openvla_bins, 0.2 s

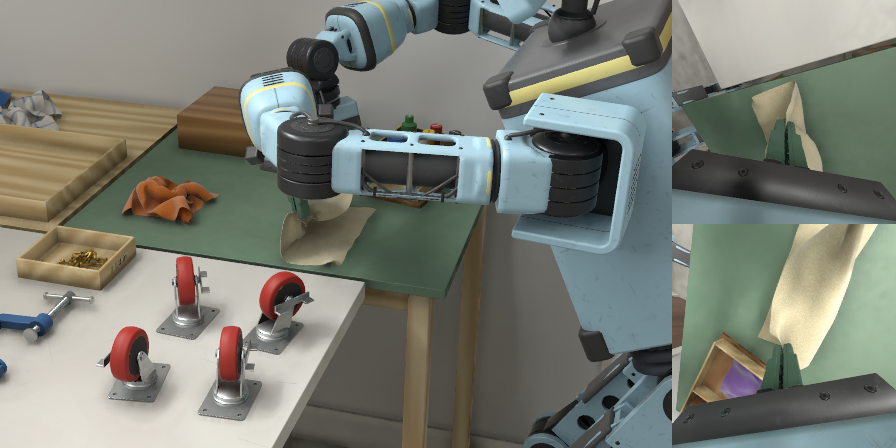R 2 -98 2014, 20 90 37, -93 30 -23, 2. L -59 -24 1875, 18 90 38, -69 -16 71, 2. Base. Camera 1748, 1 -90 -44

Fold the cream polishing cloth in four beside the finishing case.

140 138 128 124 134 116 1 138 134 128 124 135 114 0 128 128 128
